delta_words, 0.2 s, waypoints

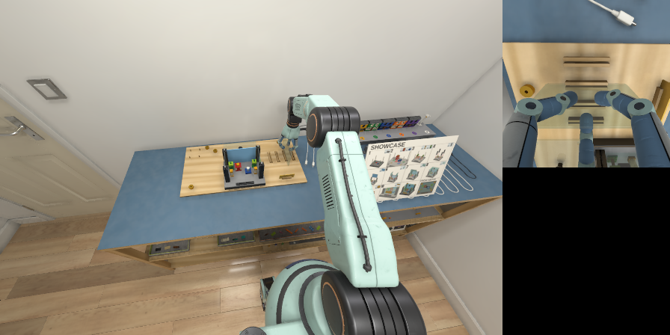R 200 672 651, 0 100 -1, -37 -1 -93, 26, tips 0 -21 147, 18 10 146, -18 11 146. Base. Head -7 53. Camera 764, 0 80 60, 100 0 0

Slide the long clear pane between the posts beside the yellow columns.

R down 9 tipaway 0 close 1t500502500i498499500m502499500 B500500500 E499497
